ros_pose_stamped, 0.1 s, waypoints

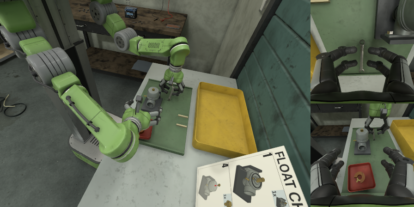R 473 -109 137, -18 86 -47, 98 21 0, 101, tips 18 -59 146, 18 59 146, -18 59 147, -18 -59 147. L 505 133 54, 0 0 -100, -99 -13 0, 22, tips 18 19 131, 18 -19 131, -18 -19 131, -18 19 131. Base. Camera 657 -460 591, -26 64 -72, 90 43 7
right_pose: {position: {x: 0.4732, y: -0.1089, z: 0.1373}, orientation: {x: -0.541, y: -0.666, z: -0.324, w: 0.400}}
right_gripper: {position: 0.1015}
right_thumb: {thumb_x: 0.0184, thumb_y: -0.0589, thumb_z: 0.1465}
right_index: {index_x: 0.0184, index_y: 0.0586, index_z: 0.1465}
right_middle: {middle_x: -0.0184, middle_y: 0.0586, middle_z: 0.1465}
right_ring: {ring_x: -0.0184, ring_y: -0.0586, ring_z: 0.1465}
left_pose: {position: {x: 0.5051, y: 0.1331, z: 0.0543}, orientation: {x: -0.752, y: 0.659, z: 0.000, w: 0.000}}
left_gripper: {position: 0.0219}
left_thumb: {thumb_x: 0.0179, thumb_y: 0.0191, thumb_z: 0.1309}
left_index: {index_x: 0.0184, index_y: -0.0189, index_z: 0.1310}
left_middle: {middle_x: -0.0184, middle_y: -0.0189, middle_z: 0.1307}
left_ring: {ring_x: -0.0184, ring_y: 0.0190, ring_z: 0.1308}
base: {forward: 0.0000, left: 0.0000, turn_left: 0.000}

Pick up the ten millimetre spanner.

right_pose: {position: {x: 0.4737, y: -0.1096, z: 0.1379}, orientation: {x: -0.543, y: -0.663, z: -0.326, w: 0.400}}
right_gripper: {position: 0.1016}
right_thumb: {thumb_x: 0.0184, thumb_y: -0.0595, thumb_z: 0.1462}
right_index: {index_x: 0.0184, index_y: 0.0595, index_z: 0.1462}
right_middle: {middle_x: -0.0184, middle_y: 0.0594, middle_z: 0.1462}
right_ring: {ring_x: -0.0184, ring_y: -0.0594, ring_z: 0.1462}
left_pose: {position: {x: 0.5051, y: 0.1331, z: 0.0483}, orientation: {x: -0.749, y: 0.663, z: 0.002, w: 0.000}}
left_gripper: {position: 0.0225}
left_thumb: {thumb_x: 0.0179, thumb_y: 0.0192, thumb_z: 0.1309}
left_index: {index_x: 0.0184, index_y: -0.0180, index_z: 0.1309}
left_middle: {middle_x: -0.0184, middle_y: -0.0194, middle_z: 0.1306}
left_ring: {ring_x: -0.0184, ring_y: 0.0197, ring_z: 0.1308}
base: {forward: 0.0002, left: -0.0003, turn_left: 0.000}
